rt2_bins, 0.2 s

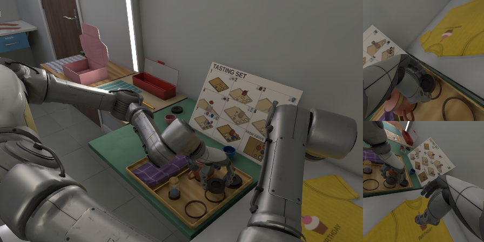R 626 -358 209, 1 2 -100, 59 81 2, 60, tips 12 13 134, 26 88 136, 7 89 135, -11 43 71. L 570 -166 60, 2 1 -100, -98 19 -2, 52, tips 13 -17 134, 26 -84 136, 7 -85 135, -12 -47 60. Base. Camera 144 -686 698, 43 74 -52, 86 -52 -2

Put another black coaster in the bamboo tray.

0 128 128 128 128 128 128 107 128 128 128 128 128 128 128 128 128 128 128 128 128 128 116 128 129 128 165 128 128 128 128 128 128 128 128 128 128 128 128 128 128 128
